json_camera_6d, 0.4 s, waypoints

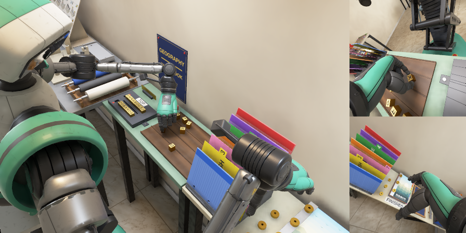R 198 162 574, 0 77 64, 82 -37 44, 96, tips 15 -12 123, 21 106 124, 4 106 125, -13 107 122, -28 104 102. L -46 37 1121, -1 77 64, 10 -63 77, 11, tips 15 -28 124, 15 -65 125, 6 -44 75, -10 -40 66, -22 -39 60. Base. Camera 1585, 0 -77 -64
{"right": {"position": [0.198, 0.162, 0.574], "rotation": [-0.577, -0.524, 0.627, 0.817, -0.369, 0.443], "gripper": 0.096, "thumb": [0.015, -0.012, 0.123], "index": [0.021, 0.106, 0.124], "middle": [0.004, 0.106, 0.125], "ring": [-0.013, 0.107, 0.122], "little": [-0.028, 0.104, 0.102]}, "left": {"position": [-0.046, 0.037, 1.121], "rotation": [-0.995, -0.070, 0.069, 0.098, -0.634, 0.767], "gripper": 0.011, "thumb": [0.015, -0.028, 0.124], "index": [0.015, -0.065, 0.125], "middle": [0.006, -0.044, 0.075], "ring": [-0.010, -0.040, 0.066], "little": [-0.022, -0.039, 0.060]}, "base": [0.000, 0.000, 0.000]}

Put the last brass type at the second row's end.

{"right": {"position": [0.198, 0.162, 0.574], "rotation": [-0.577, -0.523, 0.627, 0.817, -0.370, 0.443], "gripper": 0.096, "thumb": [0.015, -0.012, 0.123], "index": [0.021, 0.106, 0.124], "middle": [0.004, 0.106, 0.125], "ring": [-0.013, 0.107, 0.122], "little": [-0.028, 0.104, 0.102]}, "left": {"position": [-0.046, 0.040, 1.124], "rotation": [-0.995, -0.071, 0.070, 0.099, -0.634, 0.767], "gripper": 0.000, "thumb": [0.015, -0.033, 0.123], "index": [0.016, -0.060, 0.125], "middle": [0.006, -0.043, 0.075], "ring": [-0.010, -0.040, 0.066], "little": [-0.021, -0.039, 0.059]}, "base": [0.000, 0.000, 0.000]}
